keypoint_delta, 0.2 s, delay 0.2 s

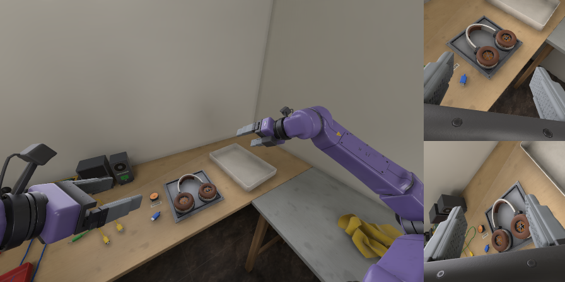R 136 264 469, -59 55 59, 75 64 15, 72. L -208 262 214, 38 55 75, 88 3 -47, 94. Base. Camera 571, 0 51 86, 100 0 0

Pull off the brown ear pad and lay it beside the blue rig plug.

R508592557532505538513522473 L577556582483519503476517487 B500500500
